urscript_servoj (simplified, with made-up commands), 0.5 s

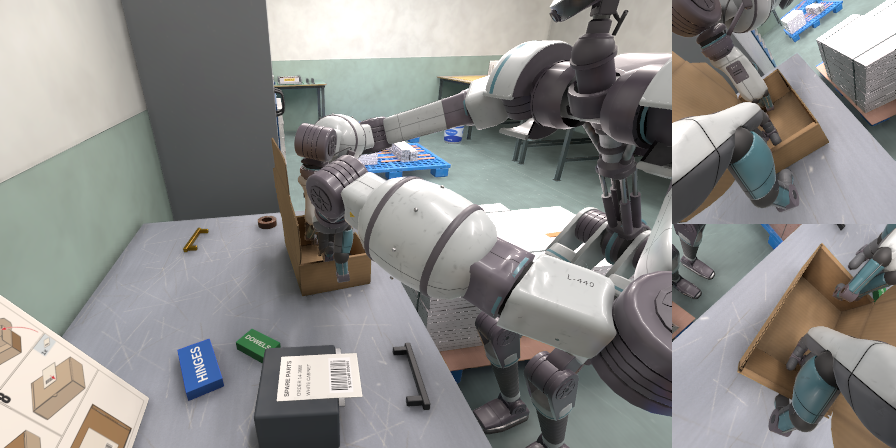R joints 85 53 -55 112 65 -96 -36, 657 -301 41, 7 -60 -80, 16 79 -59, 29, tips 24 24 133, 24 92 136, 9 54 93. L joints 97 30 -69 100 86 -72 -31, 675 -55 58, 3 8 -100, 7 99 8, 28, tips 24 -24 133, 25 -92 135, 9 -54 92. Torso joints 376. Base. Camera 892 564 496, -30 -84 -44, -94 34 -2
right: servoj([1.4778, 0.9258, -0.9602, 1.9565, 1.1378, -1.6776, -0.6210])
right: rq_move(193)
right: set_thumb([0.024, 0.024, 0.133])
right: set_index([0.024, 0.092, 0.136])
right: set_middle([0.009, 0.054, 0.093])
left: servoj([1.6973, 0.5163, -1.2113, 1.7389, 1.4986, -1.2637, -0.5433])
left: rq_move(194)
left: set_thumb([0.024, -0.024, 0.133])
left: set_index([0.025, -0.092, 0.135])
left: set_middle([0.009, -0.054, 0.092])
set_torso([0.376])
set_base([0.000, 0.000, 0.0000])

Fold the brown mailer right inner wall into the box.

right: servoj([1.5121, 0.8818, -1.0303, 1.9610, 1.0088, -1.7742, -0.5706])
right: rq_move(194)
right: set_thumb([0.025, 0.025, 0.133])
right: set_index([0.024, 0.092, 0.135])
right: set_middle([0.009, 0.054, 0.092])
left: servoj([1.6934, 0.5054, -1.2273, 1.7160, 1.4958, -1.2753, -0.5477])
left: rq_move(191)
left: set_thumb([0.024, -0.024, 0.134])
left: set_index([0.024, -0.091, 0.134])
left: set_middle([0.009, -0.057, 0.101])
set_base([0.000, 0.000, 0.0002])
